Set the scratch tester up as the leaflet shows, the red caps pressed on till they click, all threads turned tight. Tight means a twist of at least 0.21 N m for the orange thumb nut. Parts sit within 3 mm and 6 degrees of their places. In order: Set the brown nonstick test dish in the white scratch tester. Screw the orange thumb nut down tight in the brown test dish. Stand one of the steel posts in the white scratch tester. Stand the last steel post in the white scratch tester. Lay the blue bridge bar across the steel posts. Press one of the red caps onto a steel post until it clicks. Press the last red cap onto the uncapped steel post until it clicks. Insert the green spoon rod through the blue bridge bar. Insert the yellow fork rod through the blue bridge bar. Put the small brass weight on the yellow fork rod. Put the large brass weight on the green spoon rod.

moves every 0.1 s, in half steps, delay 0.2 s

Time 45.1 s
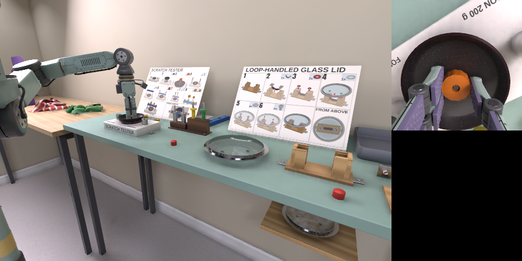C518 R427548472500600501477500597029e339505459

R497500500500602500500e497496497
R499500502500602500500e500492497
R499500502500602500500
R499500502500604500500e502502501
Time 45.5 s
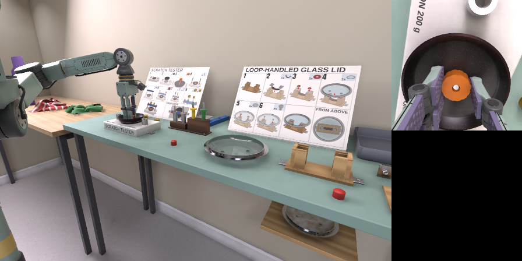C518 R427548472501600500551500586029e338504458

R497500503500600500500e498494499
R497500503502576501500
R497500503503548500500
R497500503501538498500
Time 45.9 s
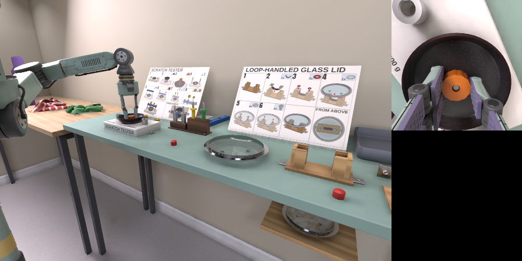C518 R427548471500600499595500531029e339504459

R497500503500536500500
R499500504500534500500e498490496
R499500504501534498500e495474491
R499500504503534500500
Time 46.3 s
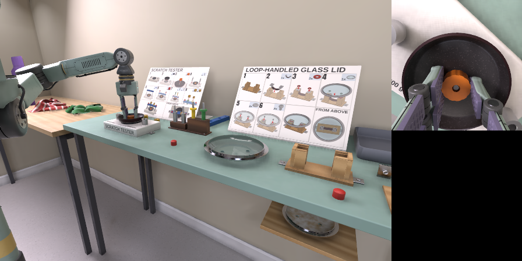C518 R427548471500600499600500502029e339505459

R499500504503534500500
R499500504500534500500
R499500504500534500500
R499500504501534498500
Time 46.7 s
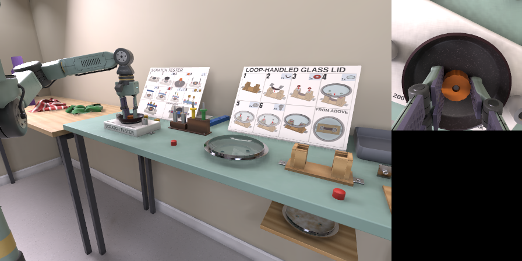C518 R426548471500600499597500476029e339504459

R499500504501534498500
R499500504501534498500e497488495
R499500504501534498500e495474491
R499500504501534498500
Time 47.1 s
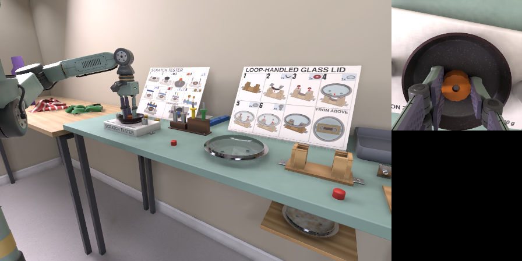C518 R426548471500600499588500452029e339505459

R499500504501534498500
R499500504501534498500
R499500504501534498500
R500500503500536500500
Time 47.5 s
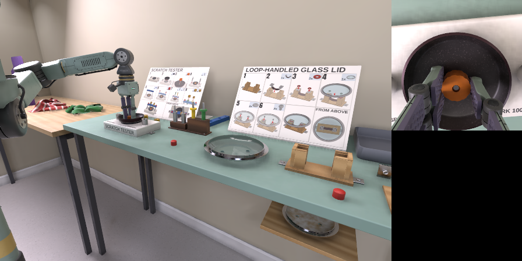C518 R426548471500600499572500431029e339504459

R500500500500492500500
hold
hold
hold
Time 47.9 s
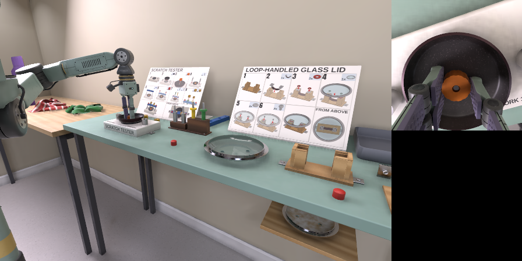C518 R426548471500600499567499426029e339505459

hold
R500500500500506500500
R500500500500512500500
R500500500500514500500
R500500500500514500500
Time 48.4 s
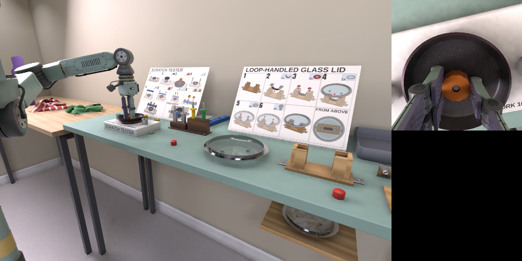C518 R426548471500600499566499425029e339505459

R500500500500510500500
hold
hold
R500500500500502500515
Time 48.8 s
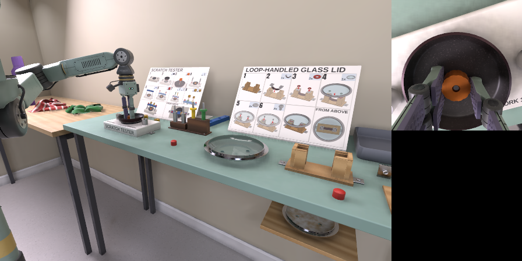C518 R426548471500600499561499421029e339506459

hold
hold
R500500500500502500500
hold
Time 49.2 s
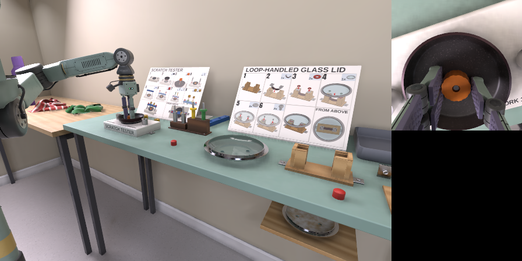C518 R426548471500600499561499421040e339506459

hold
hold
hold
R500484500
R502468501500498500500
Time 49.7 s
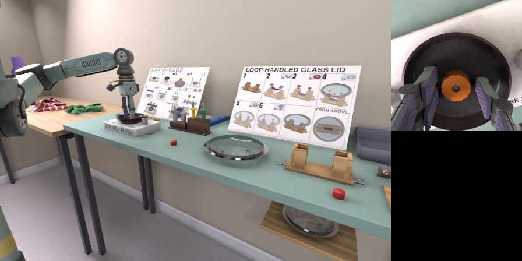C518 R426548471500600499560499420044e339506459

R510454500500490500500
R520450501500478500494
R527458501502470501500
R533470501502464501500
